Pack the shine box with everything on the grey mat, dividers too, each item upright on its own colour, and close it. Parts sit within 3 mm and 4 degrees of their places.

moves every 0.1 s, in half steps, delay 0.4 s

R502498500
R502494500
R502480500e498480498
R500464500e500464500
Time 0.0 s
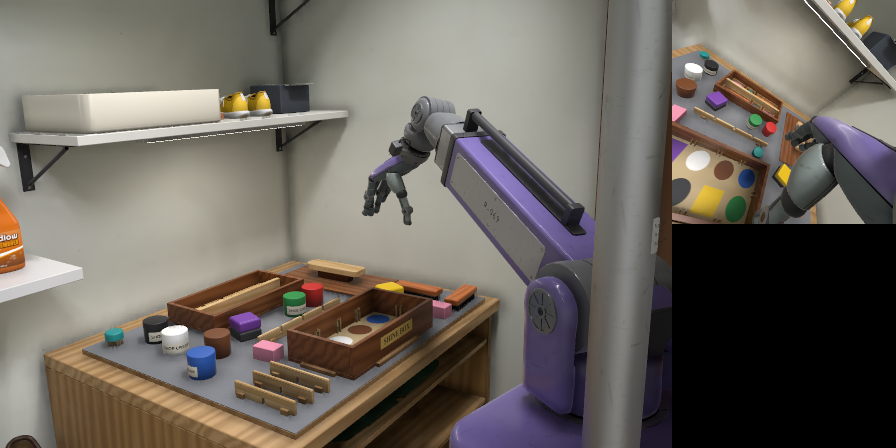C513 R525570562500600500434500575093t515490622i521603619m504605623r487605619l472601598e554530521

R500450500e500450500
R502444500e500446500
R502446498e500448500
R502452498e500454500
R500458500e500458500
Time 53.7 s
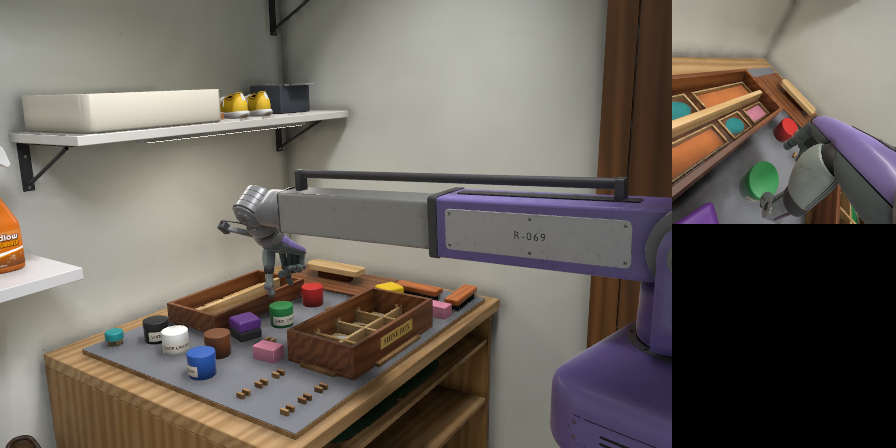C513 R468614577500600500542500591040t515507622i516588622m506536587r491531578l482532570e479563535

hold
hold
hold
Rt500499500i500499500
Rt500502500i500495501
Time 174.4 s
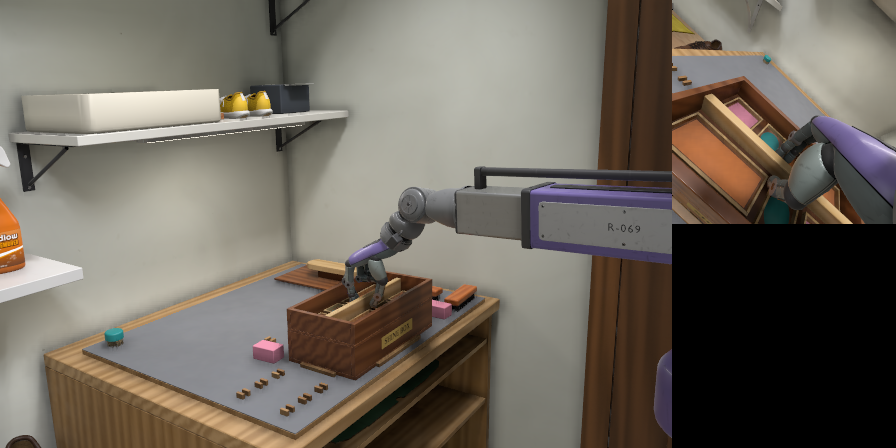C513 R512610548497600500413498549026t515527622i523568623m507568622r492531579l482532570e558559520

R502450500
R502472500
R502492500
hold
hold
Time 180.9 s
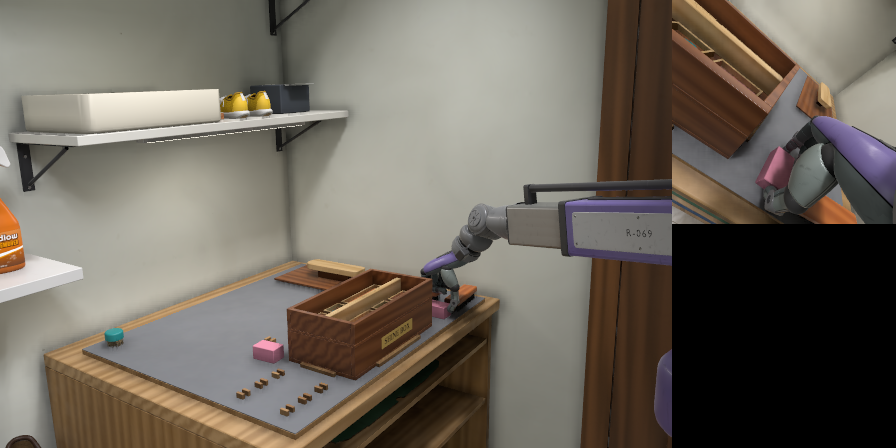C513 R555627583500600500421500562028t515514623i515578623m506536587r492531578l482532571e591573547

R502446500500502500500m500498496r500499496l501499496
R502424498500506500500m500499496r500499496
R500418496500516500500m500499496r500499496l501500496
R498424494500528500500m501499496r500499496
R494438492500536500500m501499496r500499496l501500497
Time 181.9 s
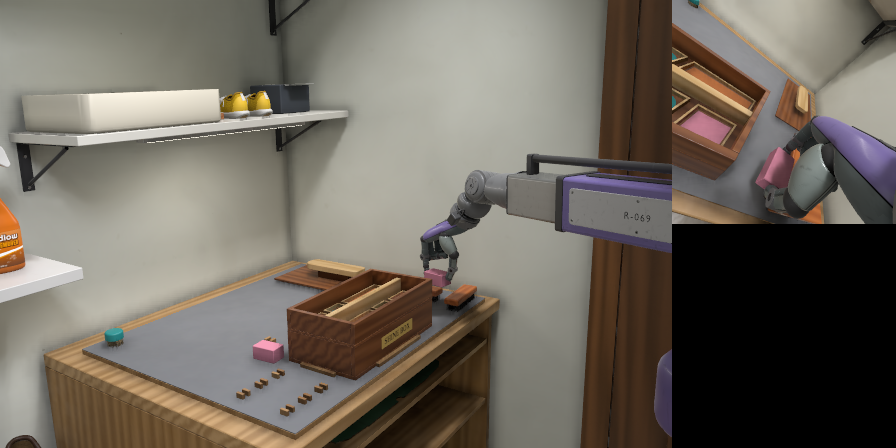C513 R554605582500600500436500577024t515516622i515576623m507532575r492528568l484530560e586553540

R483462481502540500500m500501498r500501498
R481464481502540500500
R479468479500540500500
R477470477500540500500
R477474475500540500500
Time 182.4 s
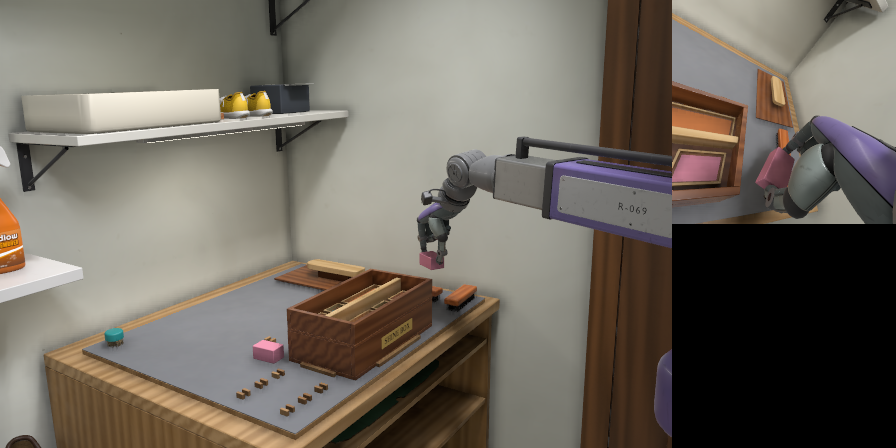C513 R550594578500600500467500594024t515516622i515576623m507532572r492528565l483531557e576545532

R475476473500540500500
R473480471498540500500
R471486469498538500500
R471498469500538500500
R473512471500540498500
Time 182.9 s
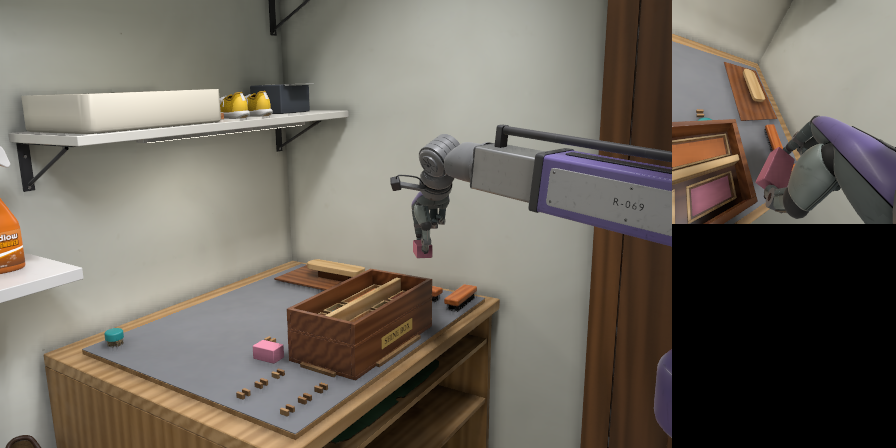C513 R544587572500600501502499600024t515516622i515576623m507533570r492529564l483531557e563539525

R477528475500540498500
R483540481500538500500
R492544488500534500500
R496538494498526500500
R500524498498516500500
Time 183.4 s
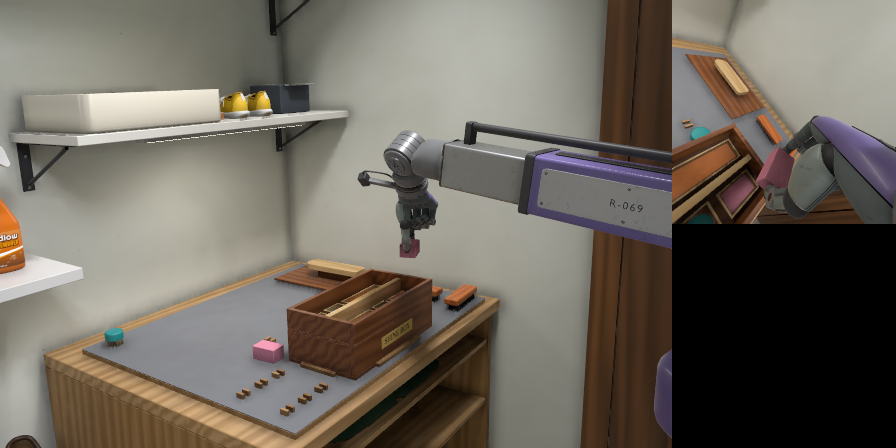C513 R536587565500600500537499593024t515516622i515576623m507533570r492529564l483531557e547540521

R502510500
R504500500500502500500
hold
hold
hold
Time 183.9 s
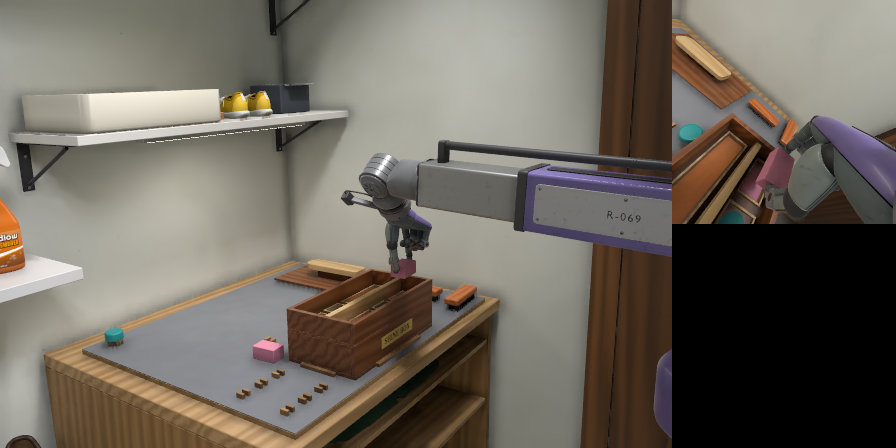C513 R534596563500600500557500582024t515516622i515576623m507533570r492529564l483531557e541547522

R504518500
R504536500
R504540500
R504532500
R504526500
R504524500
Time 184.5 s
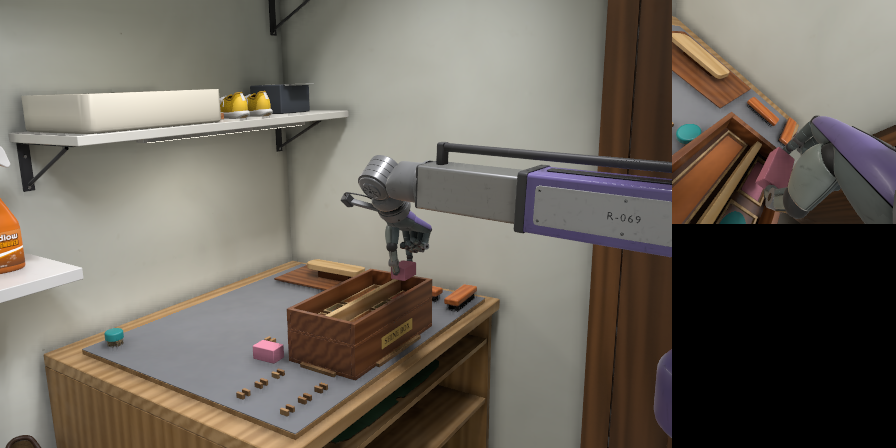C513 R534599563501600500557500582024t515516622i515576623m507533570r492529564l483531557e541550522

R502520500
R502516500t499510498i502490499m500500499r499500498
R502510500
hold
hold
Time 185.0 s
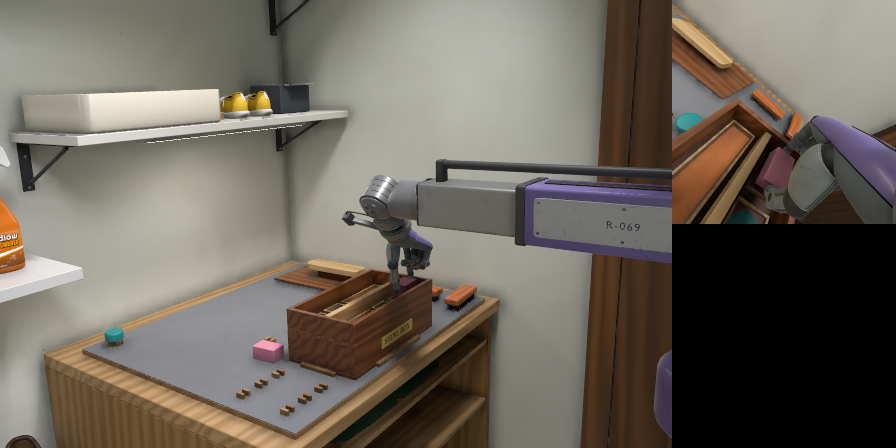C513 R535607563501600500557500582024t515516622i515576623m507533570r492529564l483531557e541557522

Rt501509499
hold
Rt501504500i500495500r500500499
Rt500501500i500501500r501500500l501500500
Rt500500499r499500500l501500500
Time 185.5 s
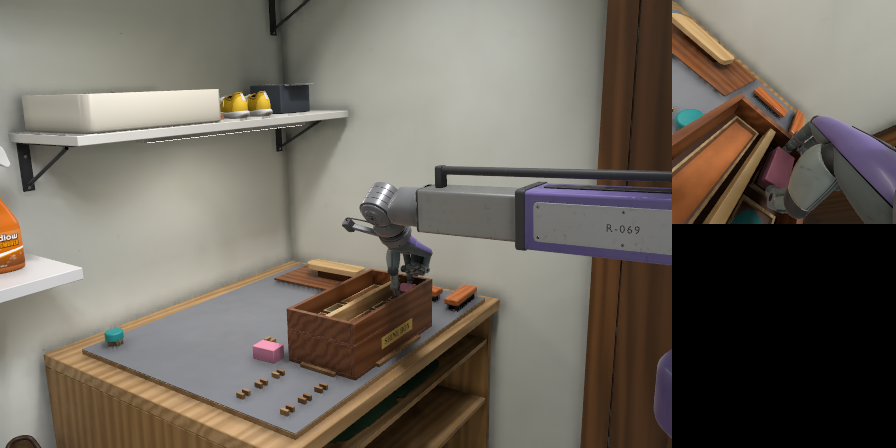C513 R534609563501600500557500582024t514516622i516577623m507533570r492529564l483531557e541558522

Ri500501500r499500500l499500500
Rt500499500r499500500l499500500
Ri500501500
Rt499496500i500502500l501500500
Rt500496500i501503500
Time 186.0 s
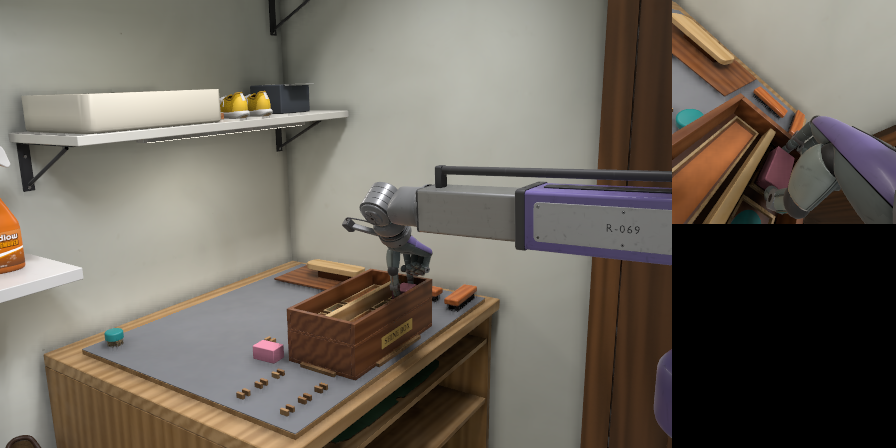C513 R534609563501600500557500582026t514515622i516579623m507533570r492529564l483531556e541558522

Rt500498500i500502500
Rt500501500i500502500
hold
hold
hold
